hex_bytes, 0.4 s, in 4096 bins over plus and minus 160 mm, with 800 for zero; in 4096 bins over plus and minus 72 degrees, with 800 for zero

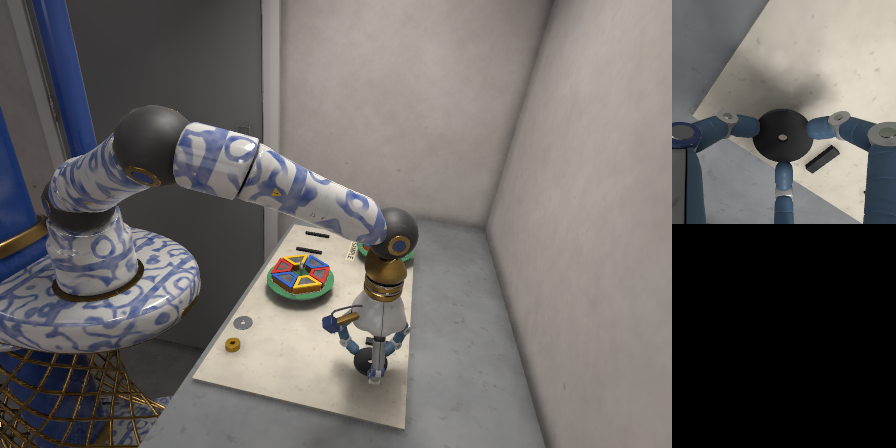R 101 514 476, 0 100 -1, 0 1 100, 48, tips 0 -33 136, 27 16 135, -28 16 135. Base. Camera 561, 4 47 88, 100 -8 0

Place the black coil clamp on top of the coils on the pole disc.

9B0ACF5E9800800800C3A8008217F17D77DD7E78267E07ED800800800
